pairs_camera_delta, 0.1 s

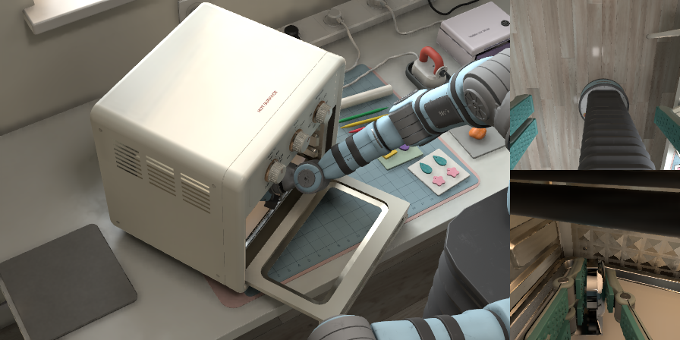R -103 19 1721, -92 3 39, 24 -74 63, 18. L 84 322 962, 0 65 76, -51 -66 56, 120. Camera 2195, 1 -65 -76

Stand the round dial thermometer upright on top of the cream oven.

R: position x=+28 y=+8 z=-11 rotation rx=+0.0 ry=+1.1 rz=+1.8 grip=-18 | L: position x=+0 y=+0 z=+0 rotation rx=+0.0 ry=-0.1 rz=+0.0
